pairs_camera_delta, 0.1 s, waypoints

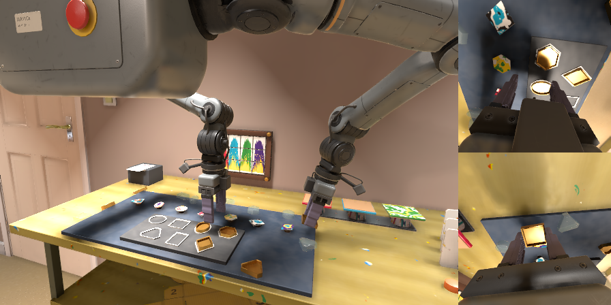R 232 188 740, -25 93 28, -24 22 -95, 42. L -41 175 745, 2 98 19, -40 19 -90, 67. Base. Camera 387, 2 -98 -20

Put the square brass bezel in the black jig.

R: position x=-50 y=-12 z=+1 rotation rx=+0.6 ry=-1.5 rz=+2.0 grip=-8 | L: position x=-40 y=-13 z=+36 rotation rx=-0.1 ry=+3.7 rz=-1.1 | base forward=+0 left=+0 turn_left=+0.0
